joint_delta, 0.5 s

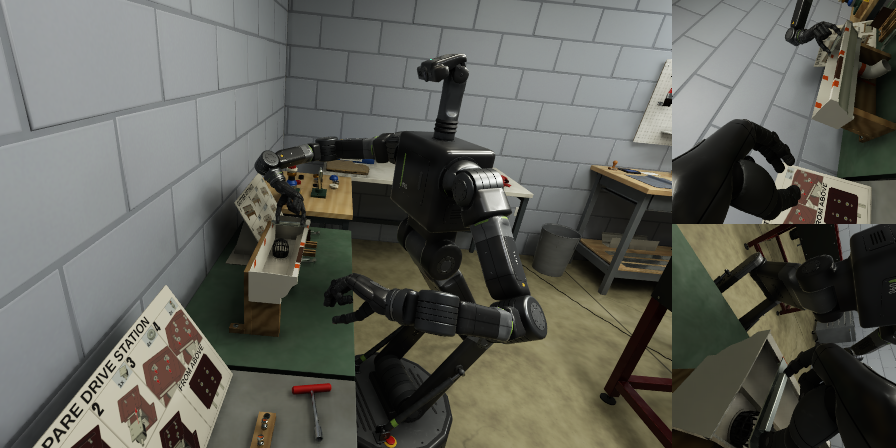R joints 70 54 -77 87 -55 91 39, 405 -214 246, 16 49 -86, -95 31 0, 48, tips 15 4 125, 16 90 126, 6 45 62, -10 43 56, -22 42 51. L joints -3 45 28 102 110 -73 -90, 418 378 301, 64 -30 -71, -15 85 -50, 22, tips 15 -28 125, 24 -65 126, 6 -65 126, -10 -40 66, -22 -39 59. Torso joints 351. Base. Camera 637 971 772, -30 -87 -40, -95 28 9

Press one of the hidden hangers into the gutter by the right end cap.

R502500501500501502501505t500497500i500504500m500500500r500499500l500500500 L500500500499500500499499t500501500i500499499m500500500r500500499l500500499 B500500500
